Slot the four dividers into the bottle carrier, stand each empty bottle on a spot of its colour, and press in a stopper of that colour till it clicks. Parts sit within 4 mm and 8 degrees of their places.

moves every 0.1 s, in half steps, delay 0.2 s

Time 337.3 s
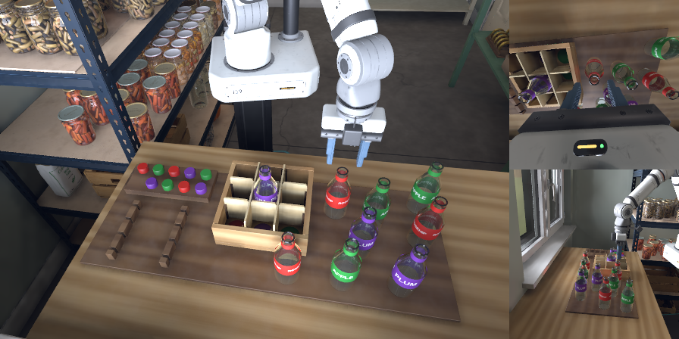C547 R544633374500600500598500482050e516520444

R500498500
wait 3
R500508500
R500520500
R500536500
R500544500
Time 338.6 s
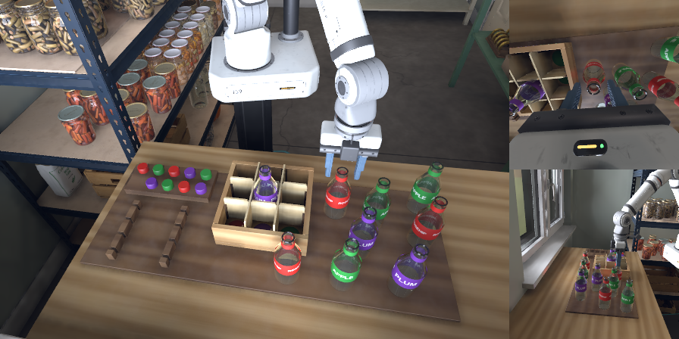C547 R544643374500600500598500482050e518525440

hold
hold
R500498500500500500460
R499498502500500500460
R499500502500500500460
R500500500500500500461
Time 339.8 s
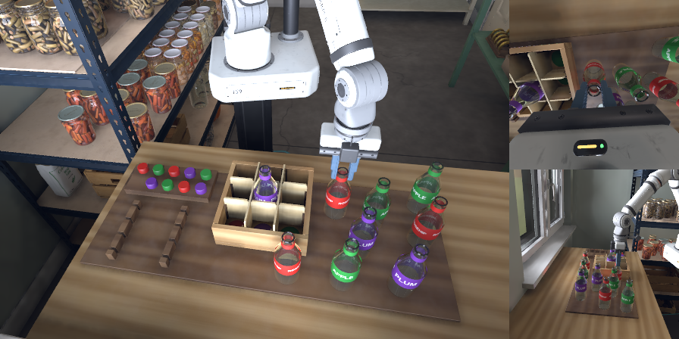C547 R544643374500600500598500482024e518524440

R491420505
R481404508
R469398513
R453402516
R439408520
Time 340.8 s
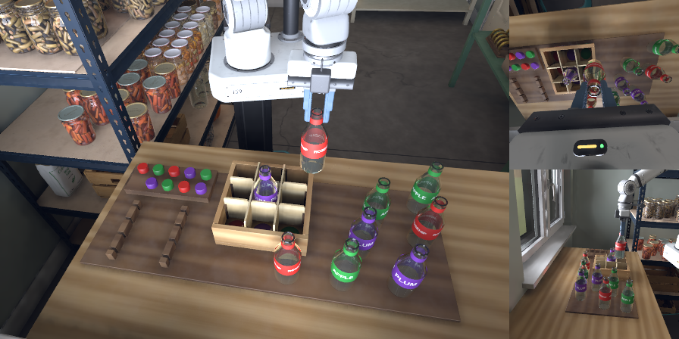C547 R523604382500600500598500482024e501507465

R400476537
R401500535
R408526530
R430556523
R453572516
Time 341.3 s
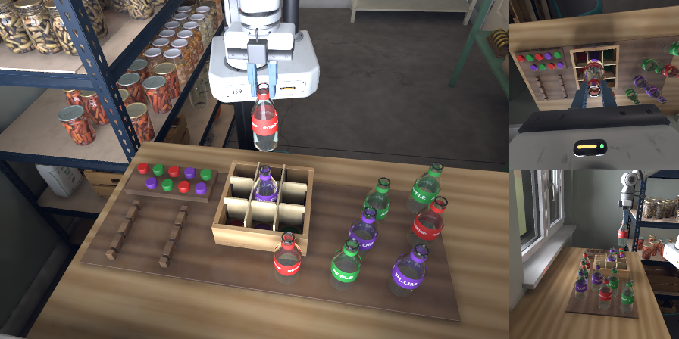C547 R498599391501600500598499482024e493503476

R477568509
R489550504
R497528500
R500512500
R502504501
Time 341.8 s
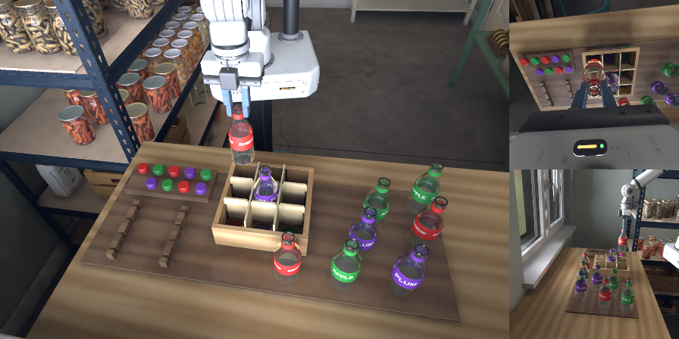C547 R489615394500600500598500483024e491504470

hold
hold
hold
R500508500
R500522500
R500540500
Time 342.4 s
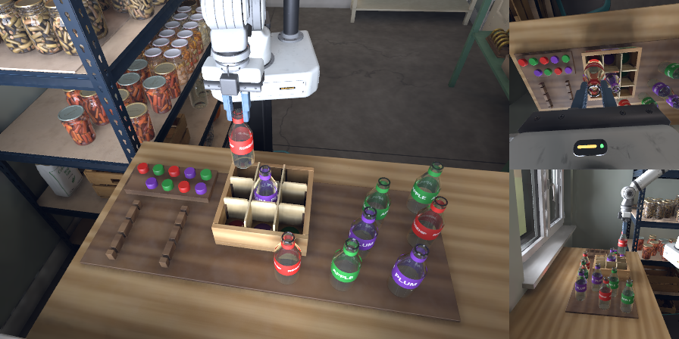C547 R489615394500600500598500482024e491504470

R500554500
R500568500
R500576500
R500568500
R499556502
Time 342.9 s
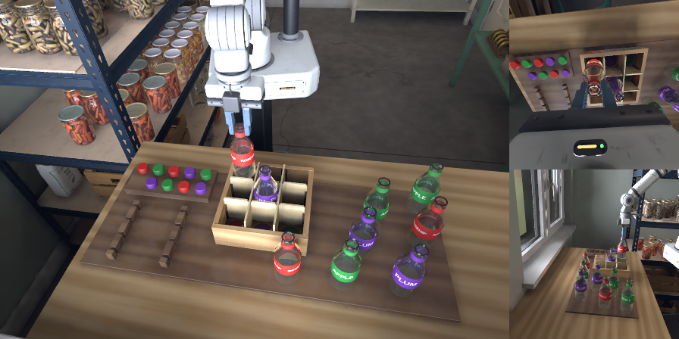C547 R489631394500600500598500482024e491508460

R500536500
R500522500
R502508501
hold
hold
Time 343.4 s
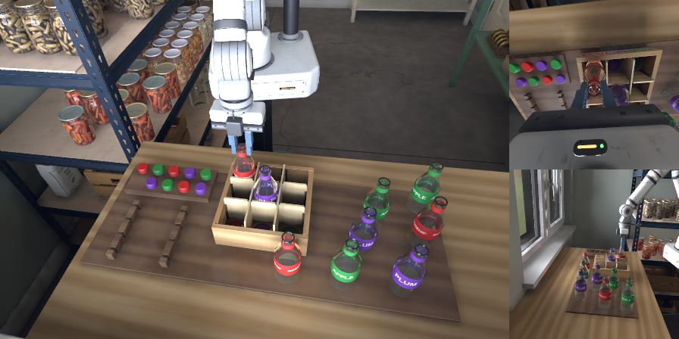C547 R489640393500600500598500483024e491511454

hold
R499502502501500498526
hold
hold
hold
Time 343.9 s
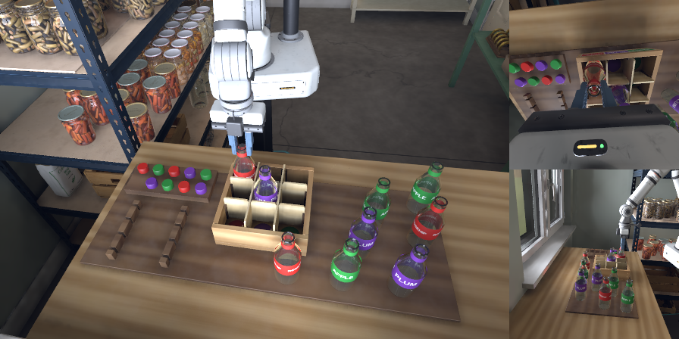C547 R489641394500600500598500483033e491511454

hold
hold
R500494500
R500482500
R501460498
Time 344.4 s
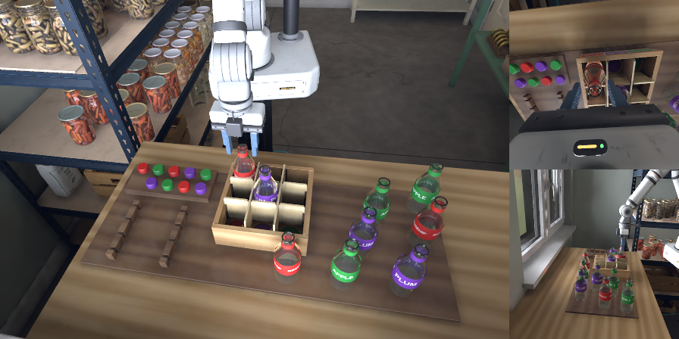C547 R489640394501600500598499483050e491511454

R502436494
R508420478
R516418459
R525434435
R532456417
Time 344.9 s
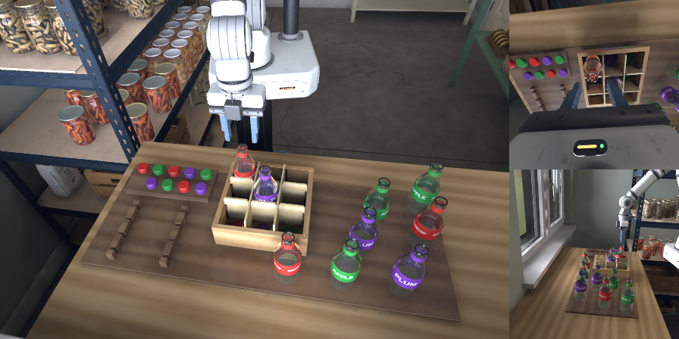C547 R491624389501600500598499482050e492507461

R536480405
R537498401
R539510402
R537518404
R536524405
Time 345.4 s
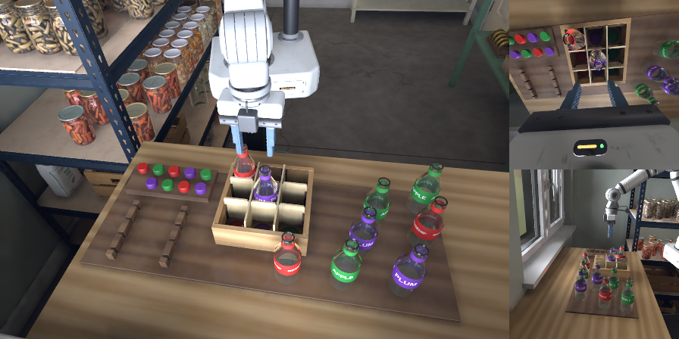C547 R500619363500600501598500483050e495516446

R535530407
R534534409
R533536413
R529536430
R519534451
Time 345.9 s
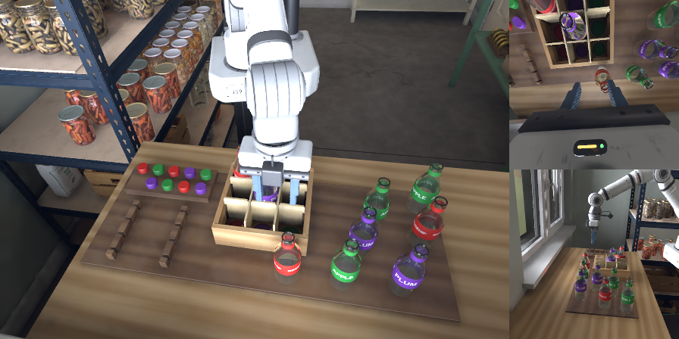C547 R508627341500600501598500482050e500533426

R510526472
R505516488
R503508497
hold
hold
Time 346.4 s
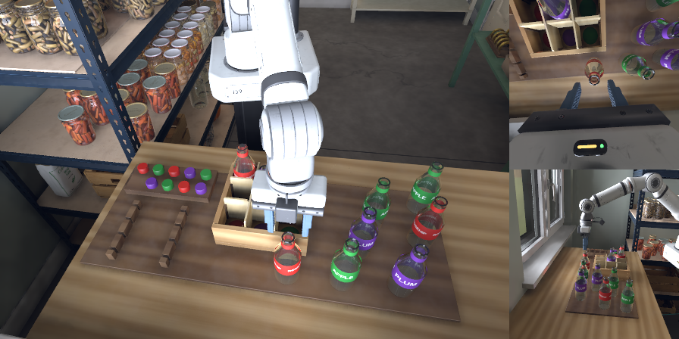C547 R511633334500600500598500482050e502542420

hold
R499508502
R499518502
R500534500
R500544500
R500540500
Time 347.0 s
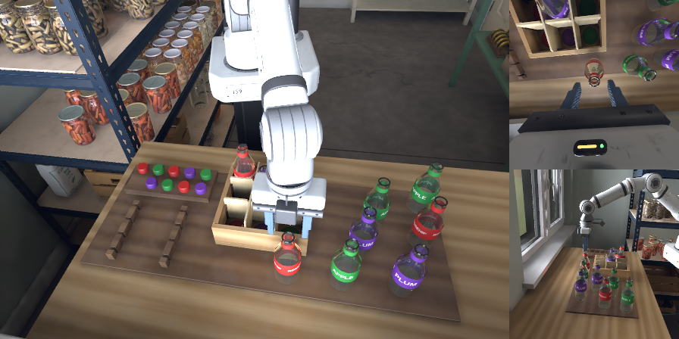C547 R511635334501600500598499483050e502543419

R500528500499500502500
hold
R500504500
hold
hold
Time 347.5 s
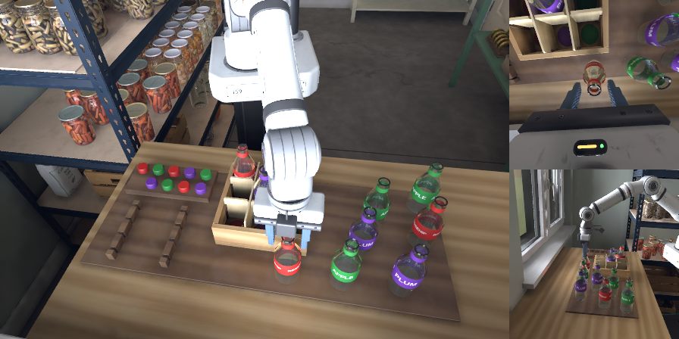C547 R511643333500600500598500483050e502545417

R499498502500500500460
R500498503500500500460
R500500500500500500460
R500500500500500500460
R500500500500500500464
hold
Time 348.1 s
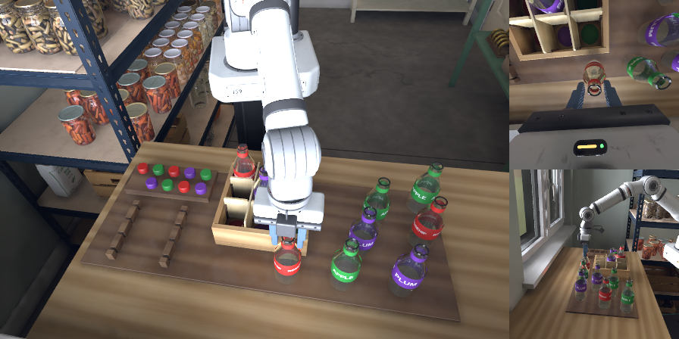C547 R511643334500600500598500483027e502545417

hold
hold
R500492500
R500480500
R500454500
R502428501
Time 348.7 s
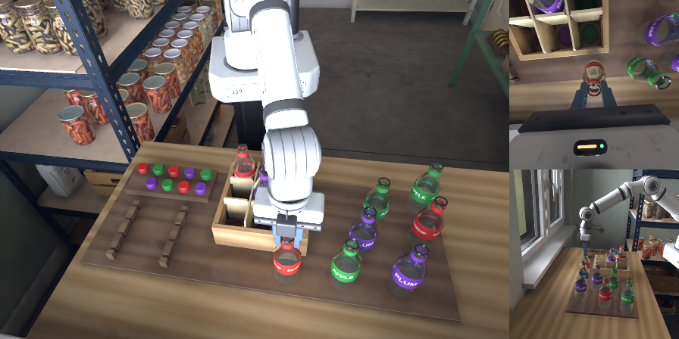C547 R511642333500600500598500483024e502545418

R495408506
R486400514
R467406530
R448422551
R433442566
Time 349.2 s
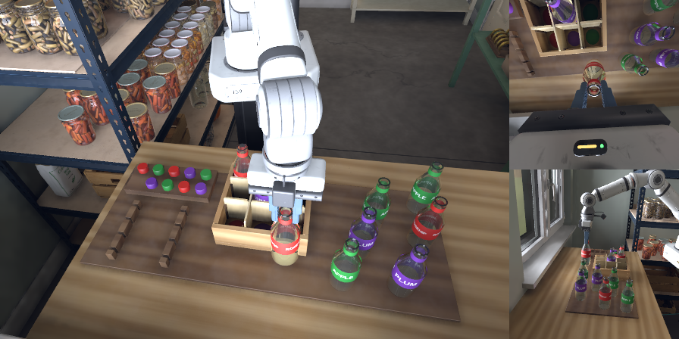C547 R508620337500600500598500483024e500534425

R426458574
R424474577
R422486576
R434502565
R455518546
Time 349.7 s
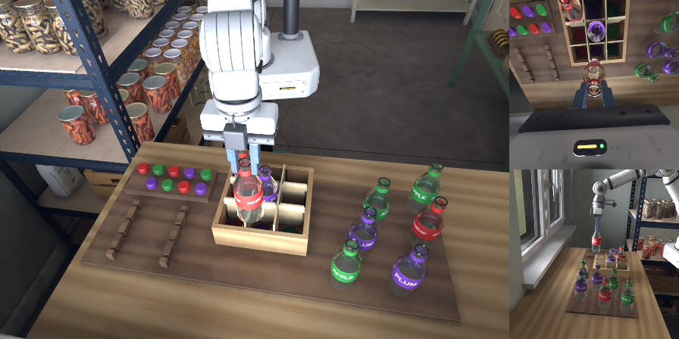C547 R488610357500600499598500483024e491518442

R478524523
R491518508
R497510503
hold
hold
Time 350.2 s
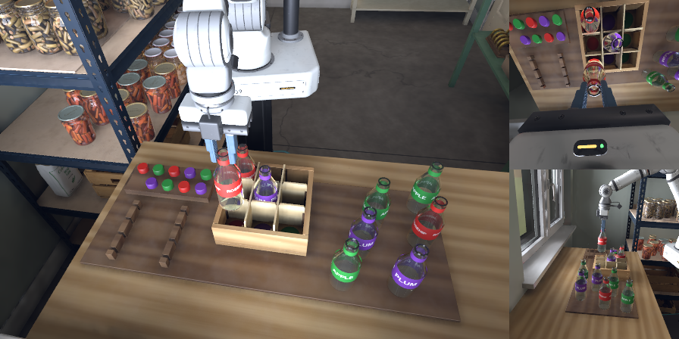C547 R483615362500600500598500483024e489516446

hold
R500508500
R500522500
R500540500
R500554500
R500568500501500498500
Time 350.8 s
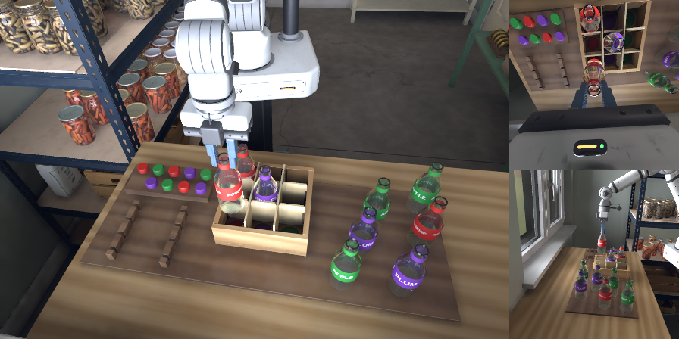C547 R483620362500600500598500483024e489517444

R500574500
R499570502
R500556503
R502536501
R502520501
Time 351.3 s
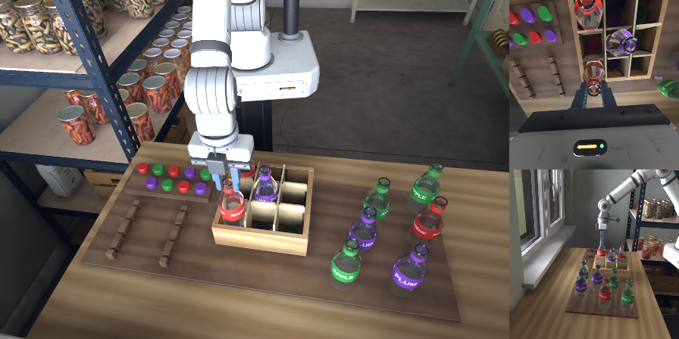C547 R483638362501600500598500483024e488523436

R500508500
hold
hold
R500500500500500500526
hold
hold
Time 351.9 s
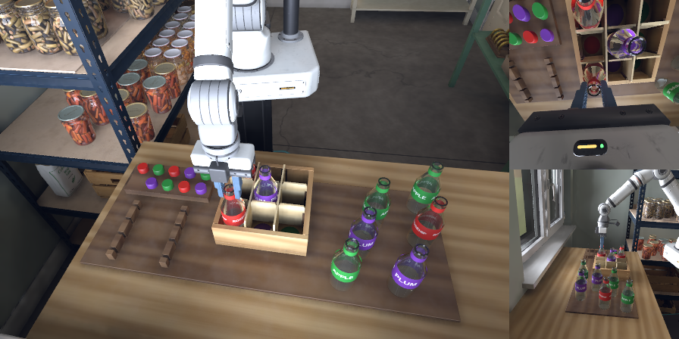C547 R483640362501600500598499483024e488525434

hold
hold
hold
hold
hold
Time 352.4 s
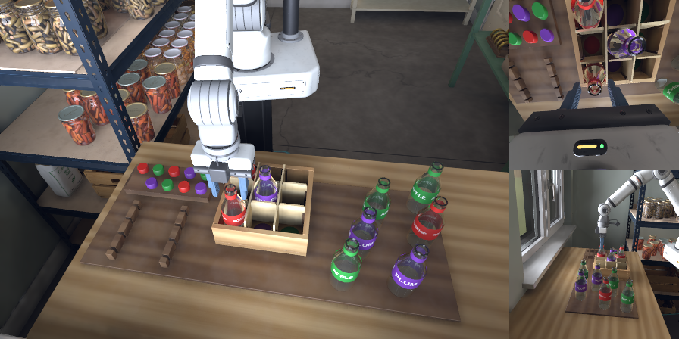C547 R483640362501600500598499483050e488525434

R499492502
R499480502
R503460500
R507436498
R525428495
R550436489
R578460484
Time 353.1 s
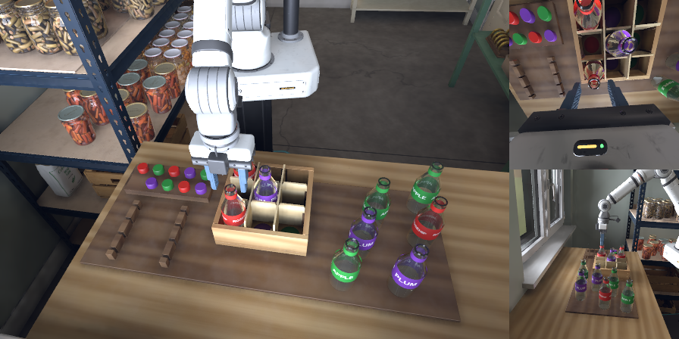C547 R484630362501600500598499483050e489520440

R597480479
R606498478
R607506477500500500500
R607512477
R607514477
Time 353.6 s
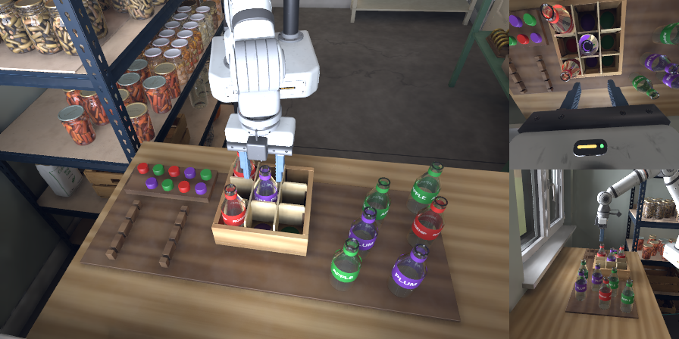C547 R507623357500600500598500483050e500522438

R607514479500500500500
R607514477
R606514478
R602516480
R586520483
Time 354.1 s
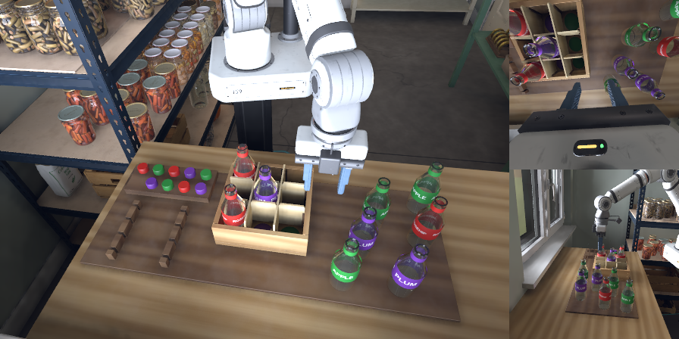C547 R538627350499600501598501482050e514531431

R563524487
R536522491
R515514497
R504506501
hold
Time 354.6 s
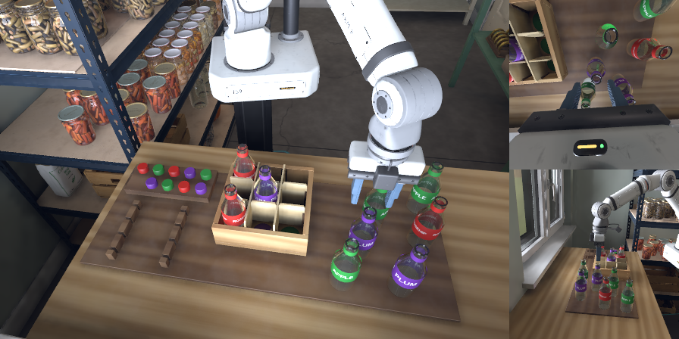C547 R552632347500600501598501483050e522539427

hold
hold
R500508500
R500520500
R500536500
R500544500
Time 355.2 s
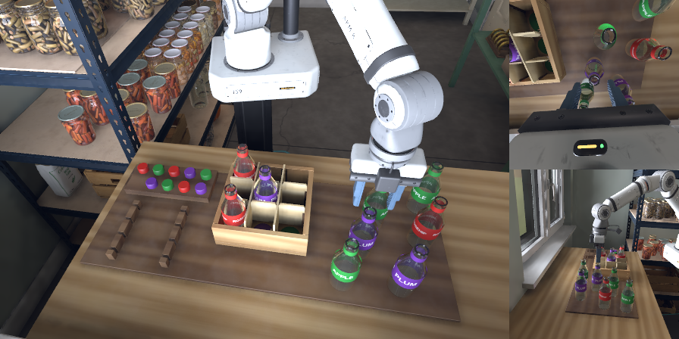C547 R552635347500600500598500483050e522540426

R500540500
R500528500
R500514500
hold
hold
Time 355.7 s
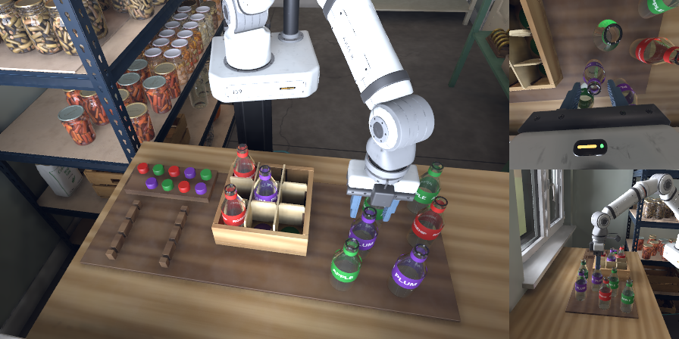C547 R552643347500600501598500483050e523543424

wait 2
R500500500498500499460
R500500500498500499460
R499498502500500500460
R500498500500500500460
R500500500500500500461
hold
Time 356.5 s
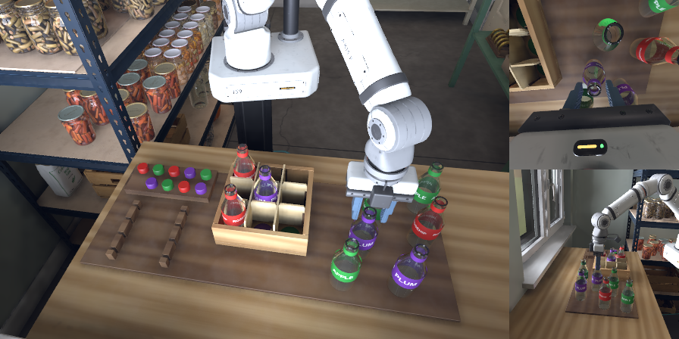C547 R552643347500600500598500483034e523543424

hold
hold
R500494500
R499482502
R496458505
R487434513
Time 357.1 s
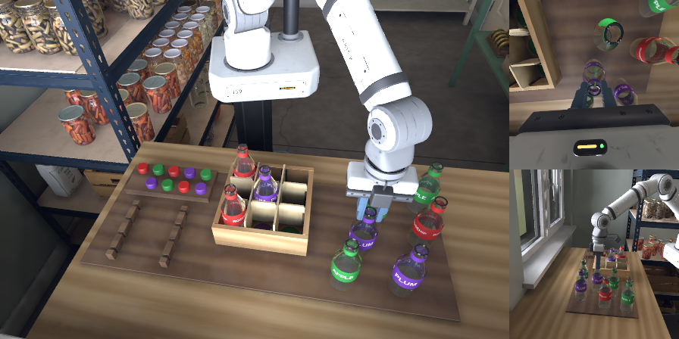C547 R552643346500600500598500483024e522542424

R474418525
R457414540
R444420550
R435428558
R434436562
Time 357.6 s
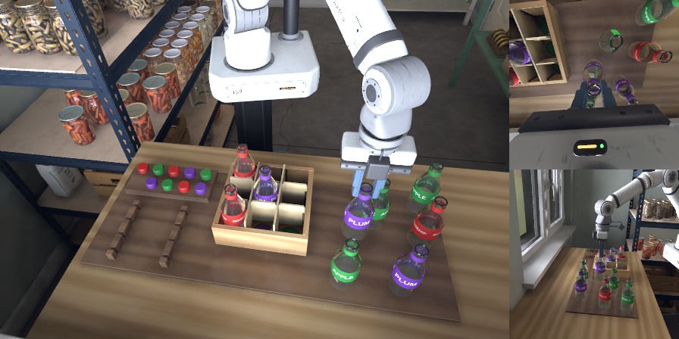C547 R544623354501600500598499483024e516528435

R431440565
R430442564
R428444563
R428446565
R427448567
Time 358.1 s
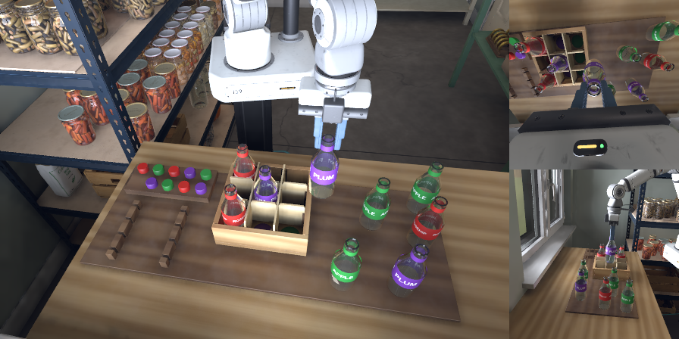C547 R528609369501600500598499483024e505512454

R427458567
R428474565
R439502556
R455532539
R475550521
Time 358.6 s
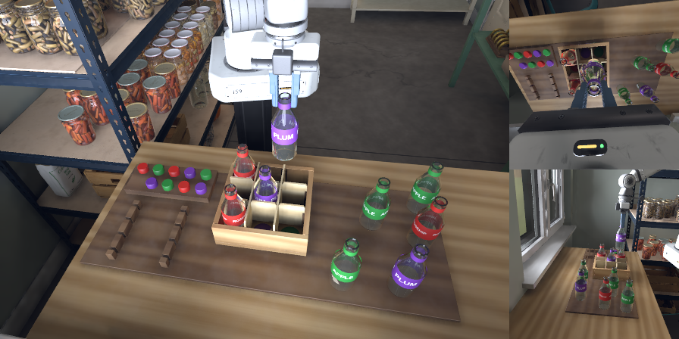C547 R509599386501600500598499483024e496504472

R491550508
R497538503
R500520500
R500508500
hold
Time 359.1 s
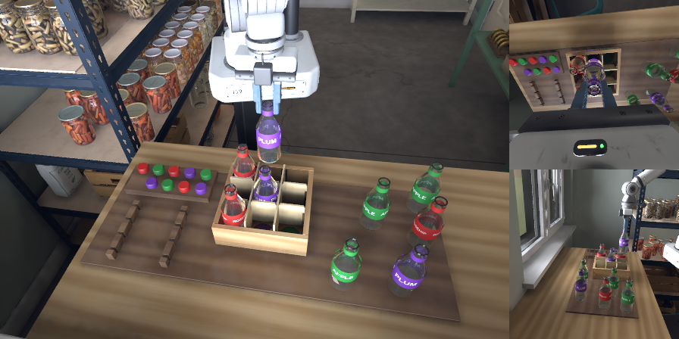C547 R505611391500600500598500483024e496504470

hold
hold
R500512500
R500528500
R501550498
R501566498
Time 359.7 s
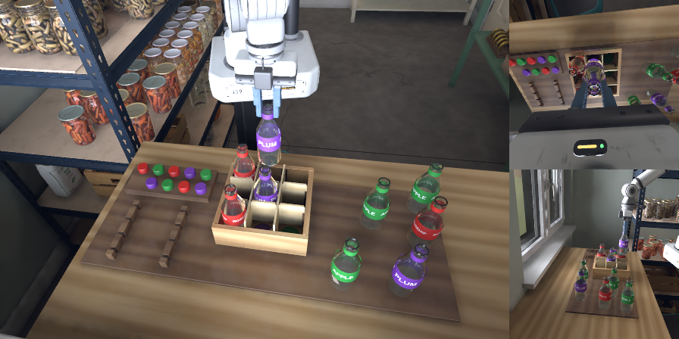C547 R505613391500600500598500483024e496505468

R500578500
R499580502
R500576503
R502566501
R500548500
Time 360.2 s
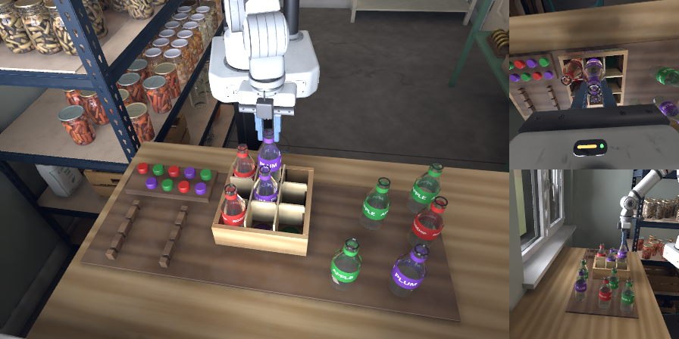C547 R505633390500600500598500483024e497510456

R500528500
R499510502
hold
R500502500502502501500
hold
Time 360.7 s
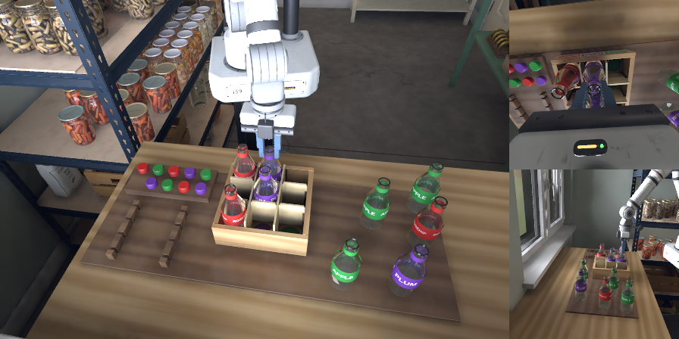C547 R505640390500600500598500483024e498512452

hold
R500498500500500500500
hold
hold
hold
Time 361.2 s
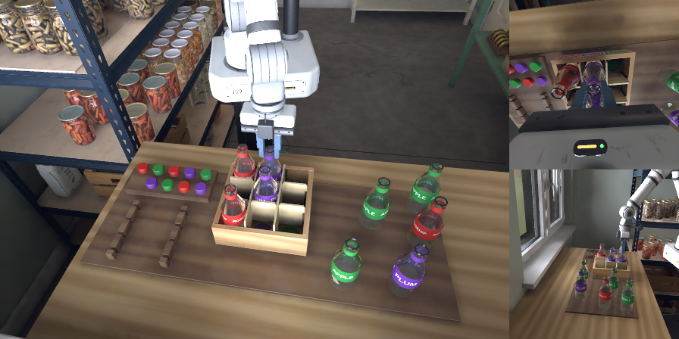C547 R505640390500600500598500482024e498513452

R500500500500500500526
hold
hold
hold
hold
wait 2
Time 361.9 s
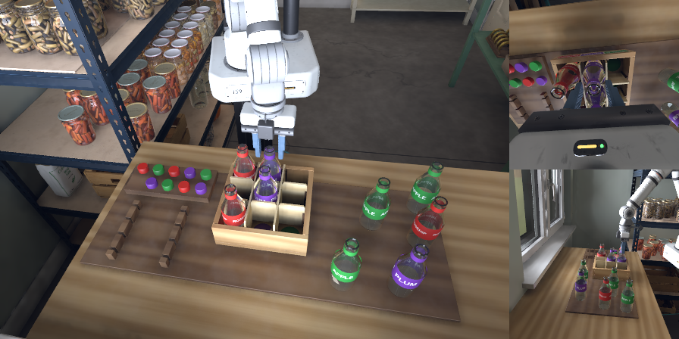C547 R505640390500600500598500482050e498513451

R499490502
R499478502
R501454498
R505432494
R517430473
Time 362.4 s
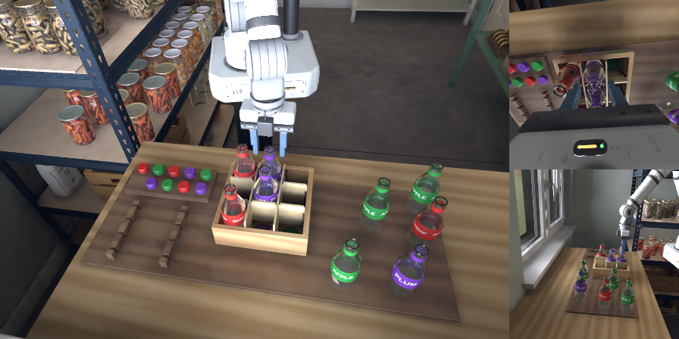C547 R505636390500600500598500482050e498511455

R530442447
R545468423
R552486411
R556500406
R556510406
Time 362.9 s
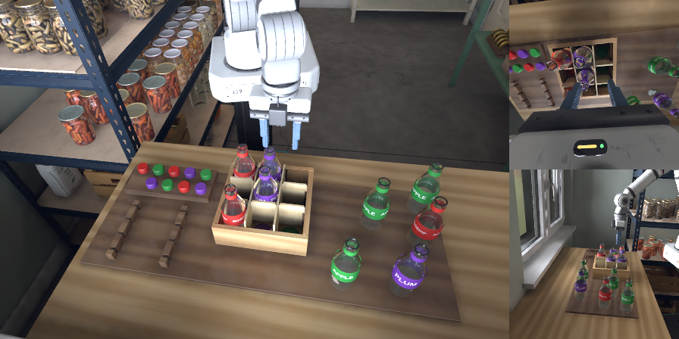C547 R515623373500600500598500482050e501513451

R556514406
R555514405
R555514405
R555514408
R554516409
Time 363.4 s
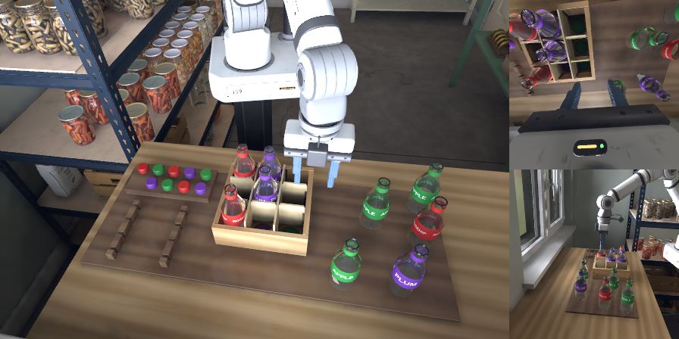C547 R529627348500600501598500482050e509529432

R551516413
R541520431
R529522452
R514518473
R506512489
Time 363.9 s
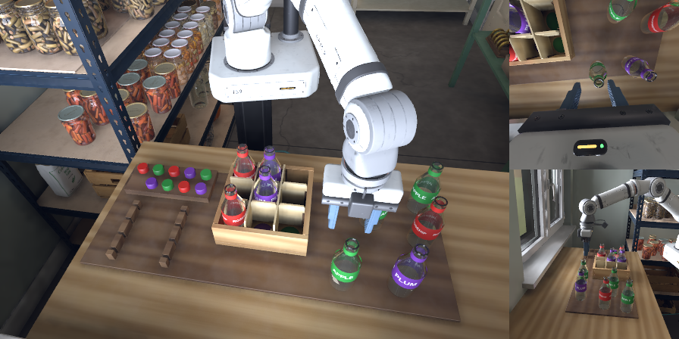C547 R539631331500600501598500482050e516550417

R503506497
hold
hold
hold
R499508502
R497518500
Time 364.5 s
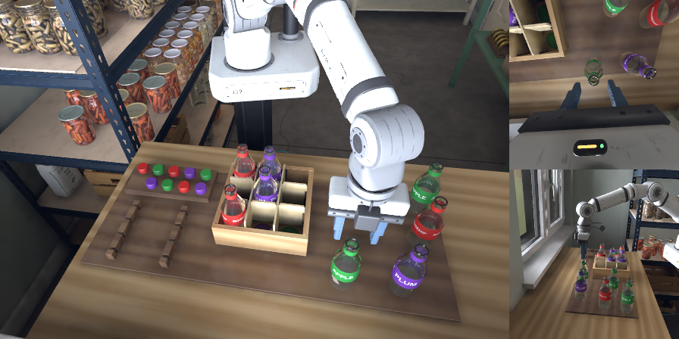C547 R540633329500600500598500482050e517552416

R497534500500498500500
R500544500
R500540500
R500526500
R499512502
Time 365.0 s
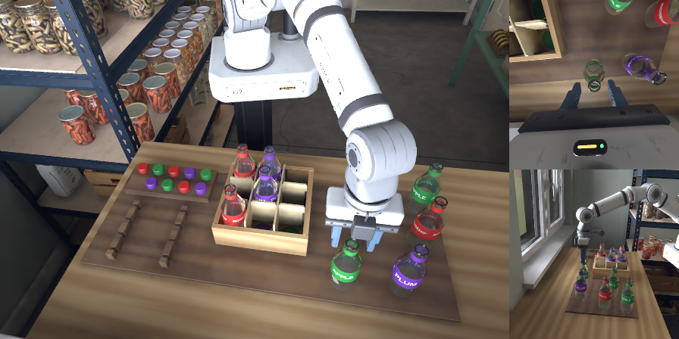C547 R540641329500600500598500483050e517555415

hold
R500500500
hold
R500500500500500500460
R500500500500500500460
R500498500500500500460
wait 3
